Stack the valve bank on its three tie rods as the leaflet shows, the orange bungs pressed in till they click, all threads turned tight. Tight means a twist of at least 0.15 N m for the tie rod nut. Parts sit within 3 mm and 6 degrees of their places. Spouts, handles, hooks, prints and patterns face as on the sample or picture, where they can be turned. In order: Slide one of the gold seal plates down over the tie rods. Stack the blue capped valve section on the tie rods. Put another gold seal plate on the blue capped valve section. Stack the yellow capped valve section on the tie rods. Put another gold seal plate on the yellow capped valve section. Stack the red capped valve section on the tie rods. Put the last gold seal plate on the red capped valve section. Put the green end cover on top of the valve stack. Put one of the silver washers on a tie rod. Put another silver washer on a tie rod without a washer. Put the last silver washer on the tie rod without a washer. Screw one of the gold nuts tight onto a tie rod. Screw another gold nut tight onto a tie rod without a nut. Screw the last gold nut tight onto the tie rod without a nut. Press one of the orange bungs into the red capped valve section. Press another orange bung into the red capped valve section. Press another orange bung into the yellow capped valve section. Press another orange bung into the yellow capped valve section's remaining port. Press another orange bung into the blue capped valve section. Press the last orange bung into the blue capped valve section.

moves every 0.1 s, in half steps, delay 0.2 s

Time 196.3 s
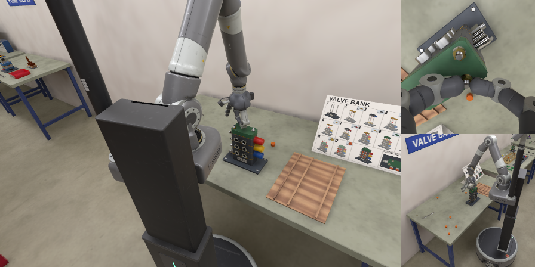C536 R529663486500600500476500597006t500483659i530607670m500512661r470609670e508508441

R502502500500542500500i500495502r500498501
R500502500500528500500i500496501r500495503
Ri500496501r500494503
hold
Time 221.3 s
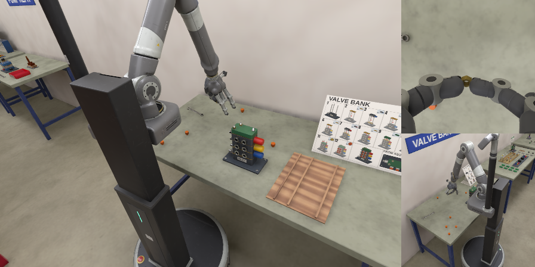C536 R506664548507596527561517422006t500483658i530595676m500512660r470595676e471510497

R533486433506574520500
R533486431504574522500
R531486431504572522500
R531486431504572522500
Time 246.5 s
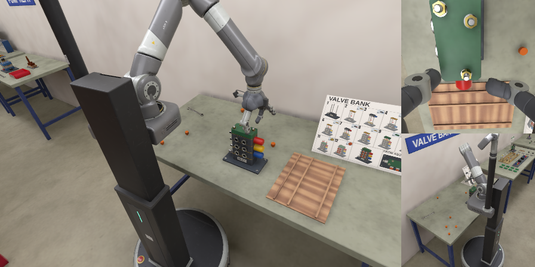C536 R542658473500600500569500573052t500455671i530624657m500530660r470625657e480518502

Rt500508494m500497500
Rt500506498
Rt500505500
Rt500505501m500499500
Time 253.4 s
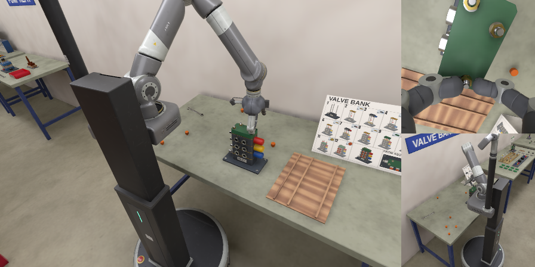C536 R542663473500600500535500594009t500482658i530624657m500515660r470624657e484517497

Rm500495500
Rt500503498i500499501m500496497r500499501
R500500498500506500500i500498502r500497503
R500500498500538500500t500505498i500497503m500496497
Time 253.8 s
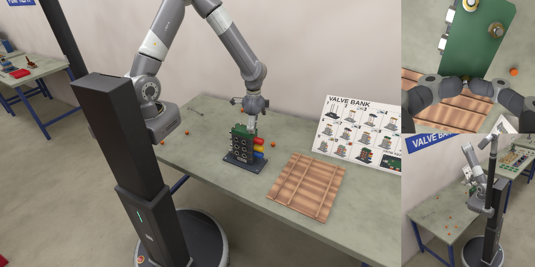C536 R542663474500600500535500594006t500481658i530624657m500511661r470624657e484517497

R500500498500572500500t500505498i500496504m500494497r500495504e497520542
R500500500500588500500i500495504m500492496r500494505
R502502500500590500500t500505498i500494505m500491496r500494504
R502502500500590500500i500494504m500490495r500495504
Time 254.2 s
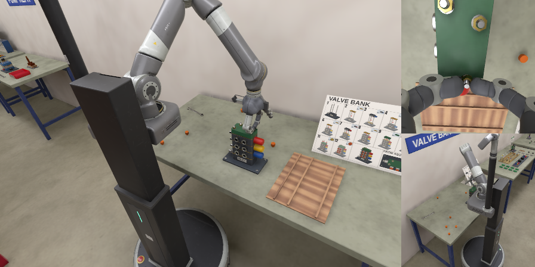C536 R542663473500600500567500574007t500483658i530621660m500513660r470620661e483519501

R500502500500590500500t500507497i500496503e493534548
R500502500500590500500t500507496i500497502m500489494r500498502
R500502500500590500500t500508496i500498502m500488494r500497502
R500502498500590500500
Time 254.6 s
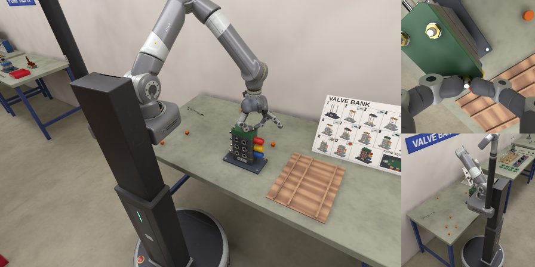C536 R542663473500600500599500514007t500482659i530615665m500513661r470615665e482525511

R500500498500582500500t500508495i500497502m500488493r500497502e495538542
R500500498500550500500
R500502500500518500500t500509495i500498501m500486492r500498501
Rt500510494i500498501m500485491r500498501
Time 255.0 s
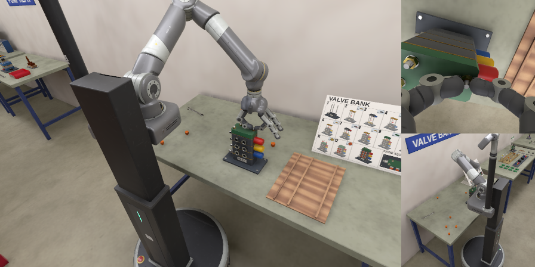C536 R542663473500600500588500452006t500483658i530612667m500512661r470611667e481533521

hold
Rt500508495m500488493r500499501
Rt500503499i500501500m500496498r500501500
Rt500499500i500501499m500501500
Rt500497500m500502500
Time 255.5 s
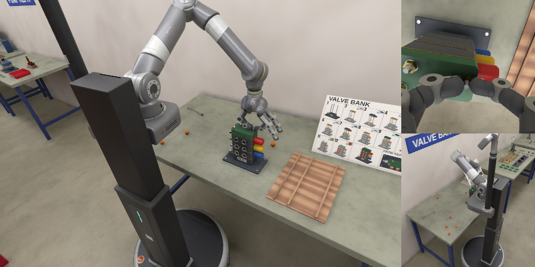C536 R542663473500600500586500449006t500483658i530609668m500512661r470609669e480535522

Rt500496500m500504500
Rt500495500m500505500
Rt500498500i500507496m500505500r500506496
Ri500509494r500510493
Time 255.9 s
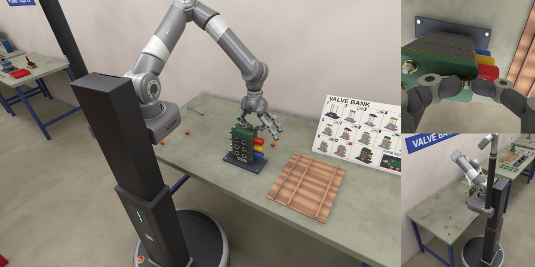C536 R543663473500600500586500449011t500480659i530610668m500515661r470610668e481535522

Ri500510492r500510492
Ri500508494
Ri500506495r500505496
Rt500501499r500505496
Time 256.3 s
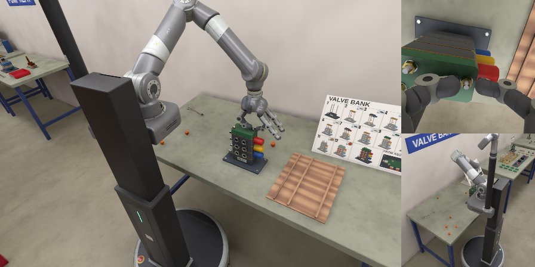C536 R543663473500600500586500449017t500478658i530619661m500519661r470619662e481535522

Rr500505496
Ri500501499r500503497
hold
R500500500500492500500
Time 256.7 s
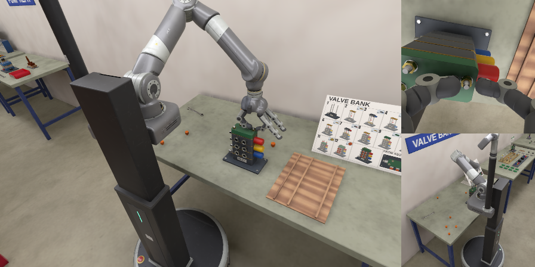C536 R543663473500600500586500449016t500479658i530624657m500519661r470623658e481535522

R500500500500456500500
R500500500500420500500
R500498500500404500500e505462456
R498498500500402500500
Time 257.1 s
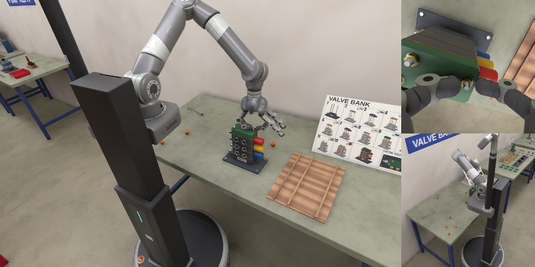C536 R543663473500600500596500471016t500479658i530625657m500519661r470625657e481533520

R498500502500400500500
R500500502500408500500
R500498500500444500500
R500500500500482500500
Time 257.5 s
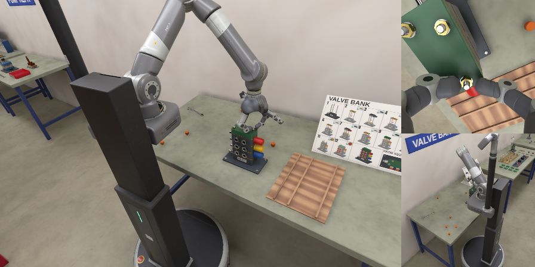C536 R542663473500600500589500545016t500479658i530625657m500519661r470625657e482524509

hold
hold
Rt500504500m500495499
R498500500t500505500m500494499
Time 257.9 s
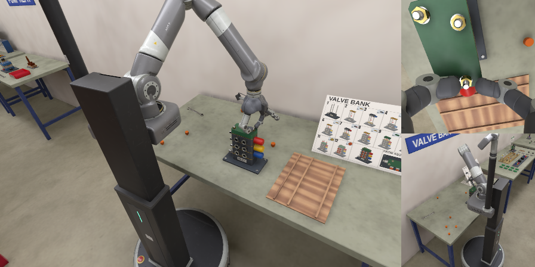C536 R542663473500600500581500559016t500479658i530625657m500519661r470625657e483521505

Re498504508
Rt500504500m500495500
Rt500498500m500496500
Rt500501499i500499501m500496498r500499501
